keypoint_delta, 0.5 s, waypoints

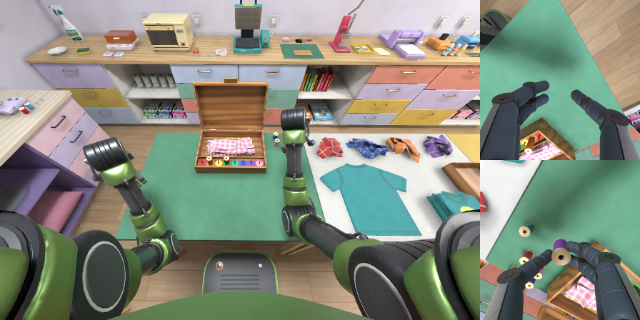R 232 599 473, 0 100 -1, -72 0 -69, 16, tips 0 -17 145, 12 17 146, -12 15 146. L -402 571 308, 0 100 0, -74 0 67, 33, tips 0 26 145, 12 -25 146, -12 -24 146. Base. Head 0 55. Camera 1533, 0 82 57, 100 0 0

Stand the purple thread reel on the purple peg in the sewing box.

R412500496479500491515499502t500510496i500491497m500492497 L500500500497500503503500497t500500500i500500500m500500500 B500500500 E500500
